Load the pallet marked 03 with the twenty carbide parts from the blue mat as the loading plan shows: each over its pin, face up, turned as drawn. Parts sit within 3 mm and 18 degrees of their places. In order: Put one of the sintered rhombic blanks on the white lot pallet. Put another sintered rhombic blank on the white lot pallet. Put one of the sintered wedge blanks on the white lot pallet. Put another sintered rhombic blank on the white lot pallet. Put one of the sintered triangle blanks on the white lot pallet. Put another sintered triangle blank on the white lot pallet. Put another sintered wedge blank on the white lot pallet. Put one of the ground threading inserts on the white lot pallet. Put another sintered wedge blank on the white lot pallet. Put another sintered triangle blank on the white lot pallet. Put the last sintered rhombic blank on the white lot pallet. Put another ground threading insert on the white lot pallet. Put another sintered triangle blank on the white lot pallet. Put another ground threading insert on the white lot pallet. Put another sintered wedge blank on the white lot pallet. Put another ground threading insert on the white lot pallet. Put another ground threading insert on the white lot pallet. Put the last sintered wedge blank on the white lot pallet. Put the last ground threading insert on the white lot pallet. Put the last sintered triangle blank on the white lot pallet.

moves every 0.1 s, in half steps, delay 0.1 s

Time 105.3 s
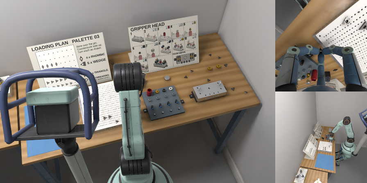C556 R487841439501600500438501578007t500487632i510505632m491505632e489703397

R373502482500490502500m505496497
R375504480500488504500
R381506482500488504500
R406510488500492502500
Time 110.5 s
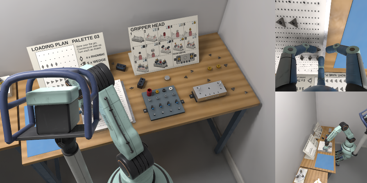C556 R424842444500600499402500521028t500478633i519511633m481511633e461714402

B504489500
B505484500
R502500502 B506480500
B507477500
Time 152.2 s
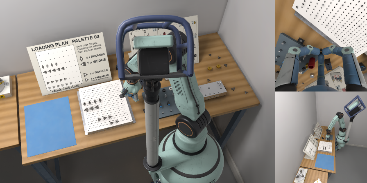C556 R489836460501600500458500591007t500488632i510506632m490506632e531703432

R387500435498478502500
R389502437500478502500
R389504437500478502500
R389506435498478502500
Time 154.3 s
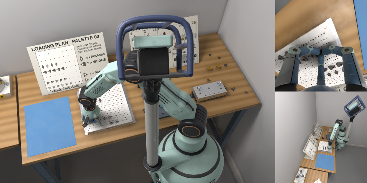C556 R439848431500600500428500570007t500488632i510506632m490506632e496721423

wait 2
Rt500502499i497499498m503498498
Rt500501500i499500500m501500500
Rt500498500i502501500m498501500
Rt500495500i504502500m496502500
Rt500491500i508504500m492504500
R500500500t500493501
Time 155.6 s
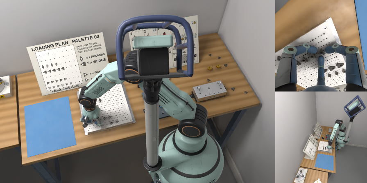C556 R439849431500600500428500570025t500479632i518510632m482510633e496721423

R500484500
R510474504
R523464515
R549464532500502500500
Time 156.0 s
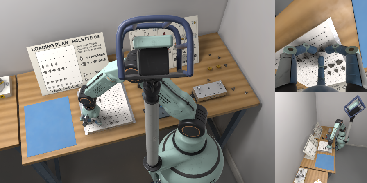C556 R440844432500600500428500570025t500479632i518510633m482510633e500718423

R580472550
R599482561500504500500
R607490565
R607496567500504498500
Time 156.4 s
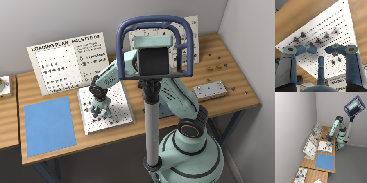C556 R455839441499600500430500571025t500479632i518510633m482510633e510711426

R605498567500504498500
R607498565
R607498565500502498500
R607500567500504498500
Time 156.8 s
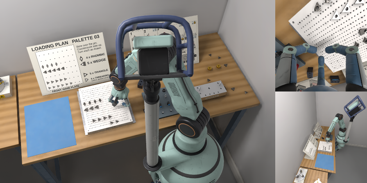C556 R481838458499600499431500573025t500479632i518510633m482510633e527705432

R609500567502504498500
R607500567502504498500
R609500567502504498500
R609500567
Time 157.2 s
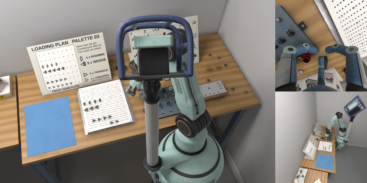C556 R502838471499600499433500574025t500479632i518510633m482510633e535703436

R609500567500504496500
R609500567
R609500567502504498500
R609498567502504498500
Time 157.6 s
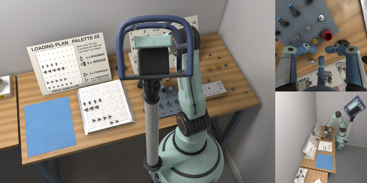C556 R528838487499600499435500576025t500479632i518510633m482510633e546704442

R609498567
R609500567500502496500
R607502567500504496500
R609504567500504498500
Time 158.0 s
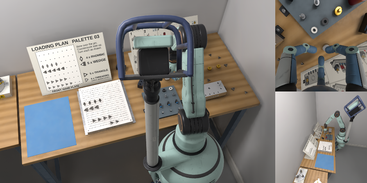C556 R548838500499600499437500578025t500479632i518510633m482510633e553706447

R609508567502504498500
R605524565502504498500
R595544559
R572558545500502498500
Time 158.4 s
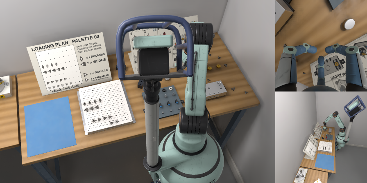C556 R571840514499600499439500580025t500479632i518510633m482510633e562713457

R541558526
R516546511
R504530502
R500518500
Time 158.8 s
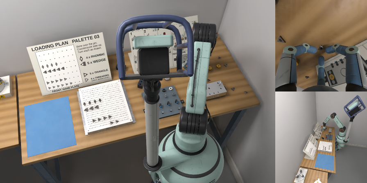C556 R582851521499600499440501580025t500479632i518510633m482510633e568723467

hold
R500504500
hold
hold
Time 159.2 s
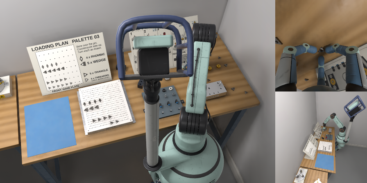C556 R582854521500600499440500580025t500479632i518510633m482510633e569724468

hold
R498504502500506500500t500505500i496497500m504497500
R498510502500510500500
R500514502500508500500t500505500i496497500m504497500
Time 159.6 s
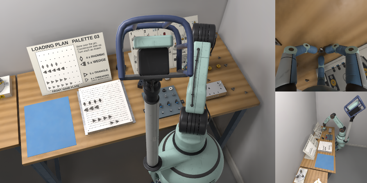C556 R582855521500600499443501582019t500483632i515509633m485509633e568725469

R500514502t500504500i495497500m505497500
R500508500t500504500i495498500m505498500
Ri496498500m504498500
Rt500504500i498499500m502499500
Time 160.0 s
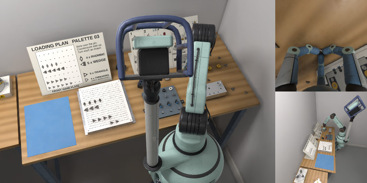C556 R582856521500600499445500583009t500487632i511506632m489506632e569726469

Rt500500499i498499499m502499499
Rt500501498i496498497m504498497
hold
hold
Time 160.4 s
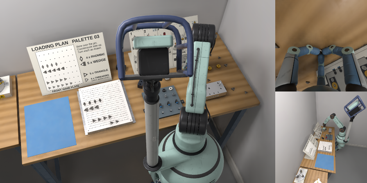C556 R582856521500600499445500583008t500487631i510506632m490506632e569726469

hold
R500502500
R500498500
hold
R500496498
R500488498t500502499i496498498m504498498
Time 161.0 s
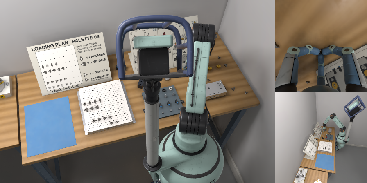C556 R582856521500600499444500583008t500487631i510506631m490506631e569726469

R500476500t500503499i495497497m505497497
R494460496
R484442489
R457432470500498500500
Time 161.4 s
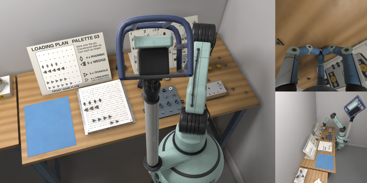C556 R581849520500600499445500583008t500487632i510505632m490505632e567720464

R428434447
R409454434500496500500
R399476427
R397492425498496502500
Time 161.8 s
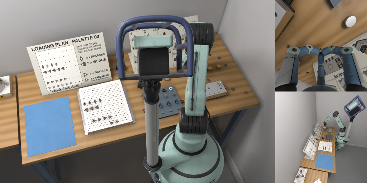C556 R567838510500600500443500582008t500487632i510505632m490505632e560710453

R395498425498496502500
R395500425498496502500
R395500423498496502500
R394500421498496502500
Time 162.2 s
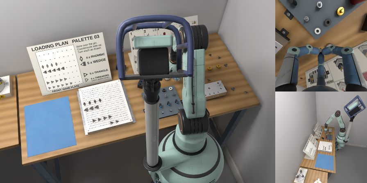C556 R542836491500600500440500580008t500487632i510505632m490505632e549703440

R395500423500496502500
R393500423498496502500
R393500423498496502500
R394502421498496502500
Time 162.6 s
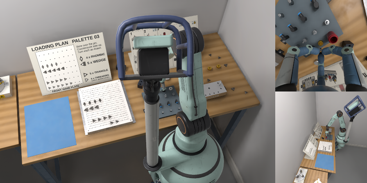C556 R523836476501600500438500579008t500487632i510505632m490505632e544701434

R396500421498496502500
R394500421498496504500
R394500421498496504500
R394502421498496502500
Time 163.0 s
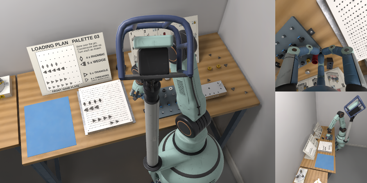C556 R500836459501600500436500577008t500487632i510505632m490505632e536700429

R394502421498496502500
R394502421498496502500
R394504421498496502500
R396512421498496502500
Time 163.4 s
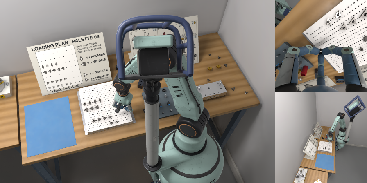C556 R478836442501600500434500575008t500487632i510505632m490505632e525703425

R401520425498496502500
R425530444
R454538466498498502500t500504497i496497497m504497497
R479532485
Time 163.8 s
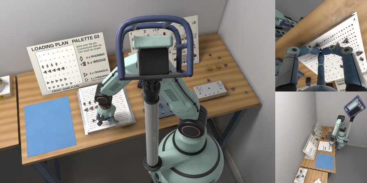C556 R458840427501600500432500573008t500487632i510505632m490505632e511709420

R492522494
R498512498
R500506500500500502500
hold
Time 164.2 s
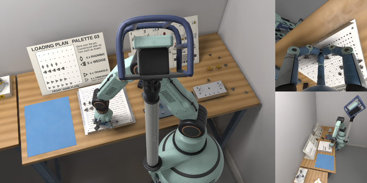C556 R455845425500600500432501573008t500487632i510505632m490505632e506712420

R500502500
hold
hold
R502506502
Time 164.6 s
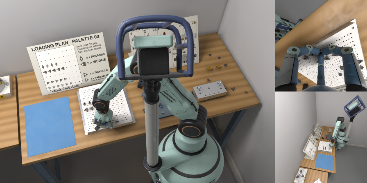C556 R455846425500600500432500573008t500487632i510505632m490505632e506712420

R504512504
R502514504
R500512502
R500508500
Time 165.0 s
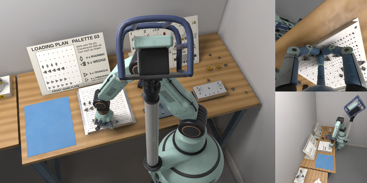C556 R456848426500600500432500573008t500487632i510505632m490505632e505713421

R500506500
hold
hold
Rt500503498i497497498m503497498
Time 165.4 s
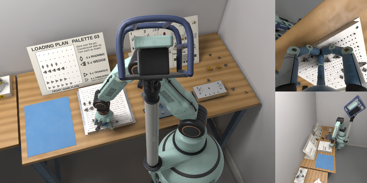C556 R456849426499600500432500573008t500487631i510505632m490505632e504714421

R500502500t500501499i499499499m501499499
Rt500499500i501501500m499501500
R500500500t500497500i503502500m497502500
Rt500494500i505503500m495503500
R500500500t500493501i508505501m492505501
Rt500494501
hold
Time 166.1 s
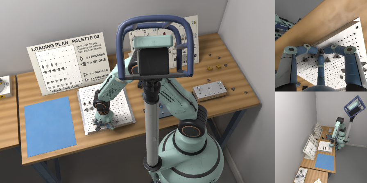C556 R456849426500600500432500573021t500481632i516509632m484509632e504714421

hold
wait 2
R500498500
R500496500
R500488500
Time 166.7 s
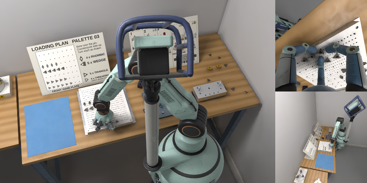C556 R456848426500600500432500573028t500478632i519511633m481511633e504714421

R504480500
R518468505
R539460514
R573464525
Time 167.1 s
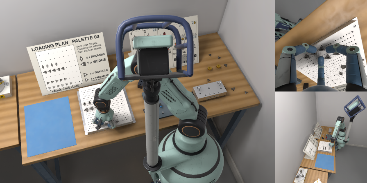C556 R457844426499600500432500573028t500478632i519511633m481511633e508711421

R603472533
R616480537
R618488540
R620494540
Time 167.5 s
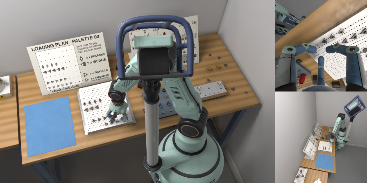C556 R481837434499600499432500573028t500478632i519511633m481511633e528701422

R618494546
R605494565
R594494583
R594494586
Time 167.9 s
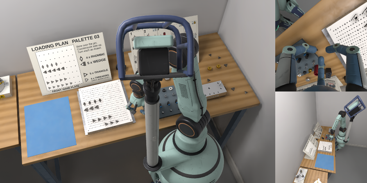C556 R502836444498600499432500573028t500478632i519511633m481511633e539698423

R598494583502500496500
R609494571
R615494561
R620494550
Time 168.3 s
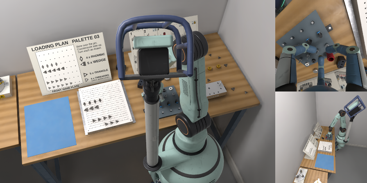C556 R523835461498600499432500573028t500478632i519511633m481511633e547697425

R624494540
R627494526
R627494516
R630494502
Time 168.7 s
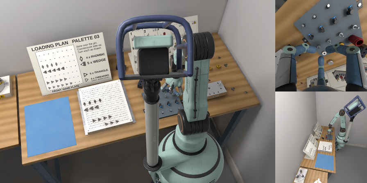C556 R549834470498600499432499573028t500478632i519511633m481511633e554696426

R629494492
R627494490
R626496494
R626496510
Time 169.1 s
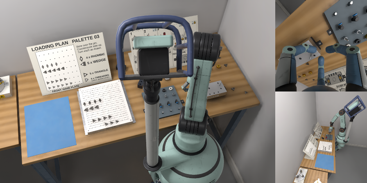C556 R580832469497600500432499573028t500478632i519511633m481511633e563697427

R623494530
R622494538498500494500
R624496538
R624500538
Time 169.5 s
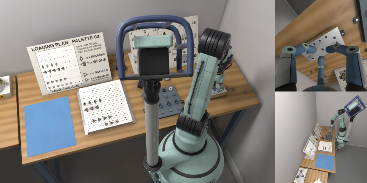C556 R607831475499600499432500573028t500478632i519511633m481511633e574701435

R624506540500500498500
R618520538
R605538533
R573550523
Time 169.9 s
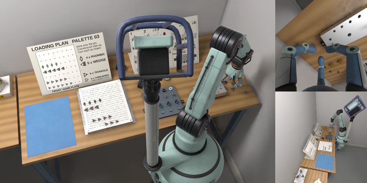C556 R632833484499600499432500573028t500478632i519511633m481511633e590710445

R537550512
R514538505
R504522502
R500512500
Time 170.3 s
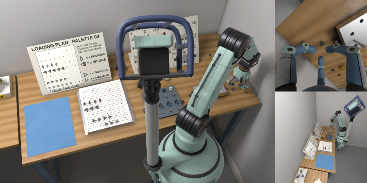C556 R640842486499600499432500573028t500478632i519511633m481511633e596716449

R500508500
hold
hold
hold
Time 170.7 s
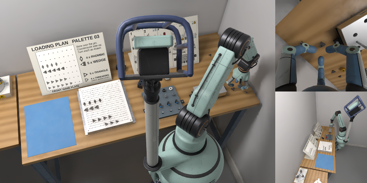C556 R640844486500600499432500573028t500478632i519511633m481511633e596716449

R500500500500508500500
R500502500500518500500
R500502502500532500500
R498504502500550500500
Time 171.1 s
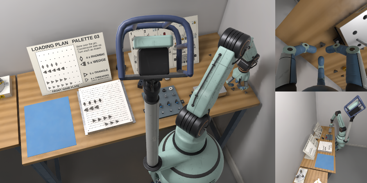C556 R640844486500600499442500582028t500478632i519511633m481511633e596716449

R498506502500572500500
R498508502500588500500
R498510502500596500500
R498510502500600500500
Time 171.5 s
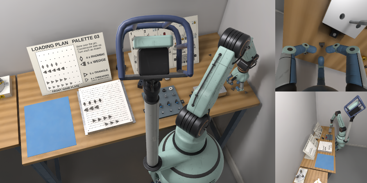C556 R639845487500600499492501600028t500478632i519511633m481511633e596717450

R498512502500600500500
R500514502502594500500
R500518502502576498500
R498522500500554500500
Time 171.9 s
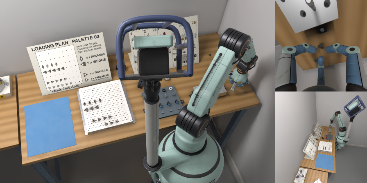C556 R639849487500600500565500576028t500478632i519511633m481511633e598719452

R498522500500528500500
R500518500
R500512500
R500506500500500500500
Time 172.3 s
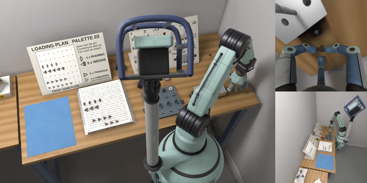C556 R639853487500600499574501567028t500478632i519511633m481511633e599721453

hold
hold
hold
R502510500500498500500t500506500i496497500m504498500
R502518500500496500500
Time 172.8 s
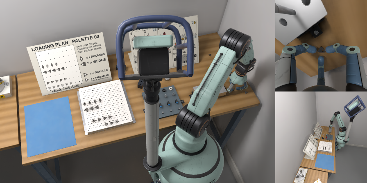C556 R639853487500600499574501567027t500478632i519511633m481511633e599721454

R502518500i496498500m504498500
R502512500t500504500i495498500m504497500
R500506498i495498500m504497500
Rt500503500m504498500
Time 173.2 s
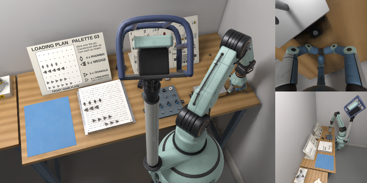C556 R639856487500600500573500569015t500485632i513508632m486508632e601723455

Rt500499500i500500501m500500501
Rt500500499i498498498m502499498
Rt500502498i496497497m504498497
hold
hold
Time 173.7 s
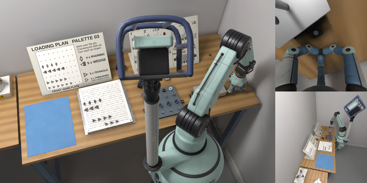C556 R639856487500600500573500569012t500486631i512506631m488507631e601723455

R498502500
R500498500
hold
R500496500
R498488500
R498476500t500503499i495498498m504497498
